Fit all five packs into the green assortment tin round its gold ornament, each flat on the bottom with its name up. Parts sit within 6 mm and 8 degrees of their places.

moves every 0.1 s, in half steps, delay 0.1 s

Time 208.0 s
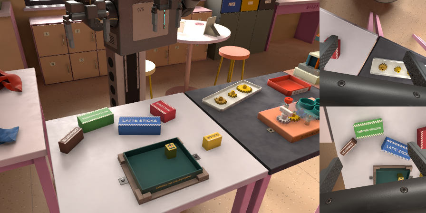C532 R447569455500600500579500561110e394496490 L510574525500600500579500562110e563498561

hold
B500500504
B500500515
B500500531
R504500501 L504500501 B500500547
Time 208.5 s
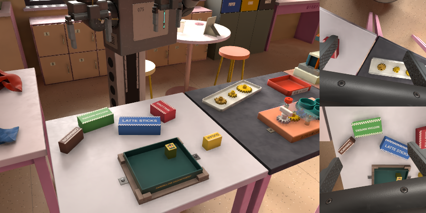C532 R455569454500600500575500566110e398496487 L514574527500600500575500566110e564498565

R506498501 B500500559
R506498501 B500500567
B500500572
B500500576
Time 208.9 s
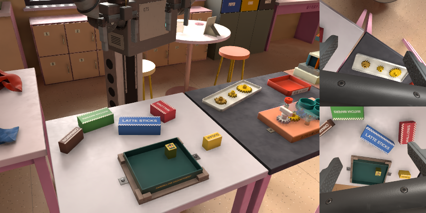C532 R483569453500600500561500579110e420496475 L527574536500600500561500579110e568498582

R500500500 B500500575
B500500568
B500500559
B500500548
